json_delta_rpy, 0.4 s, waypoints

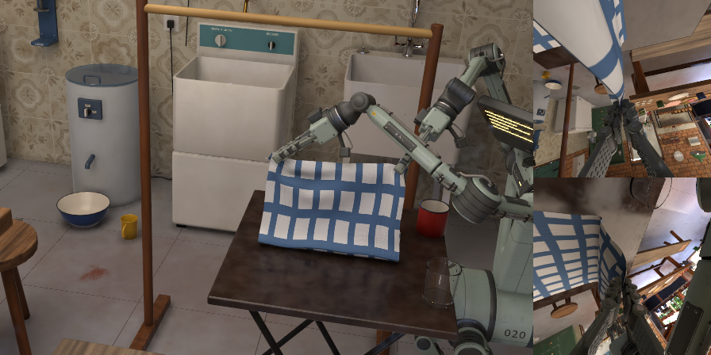R 475 315 1021, 50 53 -68, -1 79 61, 3. L 773 326 1019, 76 1 -65, -1 100 0, 3. Camera 584 1843 1664, 13 -90 -42, -98 -17 6

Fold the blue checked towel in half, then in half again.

{"right": {"position": {"x": 0.0, "y": 0.1, "z": -2.0}, "rotation": {"roll": 0.1, "pitch": 0.0, "yaw": 0.0}, "grip": 0.05}, "left": {"position": {"x": 0.0, "y": 0.1, "z": -2.0}, "rotation": {"roll": 0.1, "pitch": -0.5, "yaw": 0.0}, "grip": 0.04}}
